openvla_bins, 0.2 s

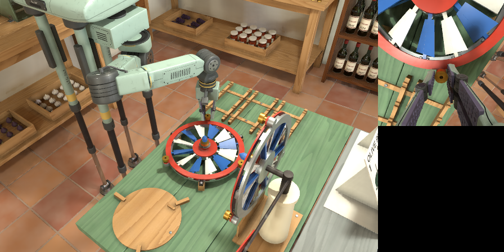R 76 -47 1252, 5 73 69, -98 -9 17, 23. Base. Camera 907, -5 -72 -69

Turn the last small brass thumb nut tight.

128 128 128 128 137 136 81 128 128 128
